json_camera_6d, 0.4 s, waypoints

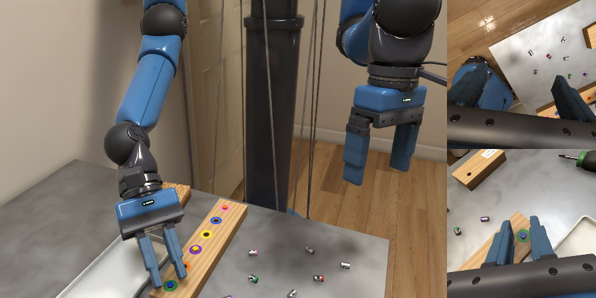R -81 186 530, 36 87 -33, -90 23 -37, 26. L 230 28 536, -2 94 34, -87 16 -47, 94. Camera 464, -3 -87 -49
{"right": {"position": [-0.081, 0.186, 0.530], "rotation": [0.245, -0.429, -0.869, -0.899, 0.235, -0.370], "gripper": 0.026}, "left": {"position": [0.230, 0.028, 0.536], "rotation": [0.498, 0.301, -0.813, -0.867, 0.157, -0.473], "gripper": 0.094}}

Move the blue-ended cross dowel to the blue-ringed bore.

{"right": {"position": [-0.081, 0.189, 0.532], "rotation": [0.245, -0.428, -0.870, -0.899, 0.234, -0.369], "gripper": 0.008}, "left": {"position": [0.230, 0.028, 0.536], "rotation": [0.498, 0.301, -0.813, -0.867, 0.156, -0.473], "gripper": 0.094}}
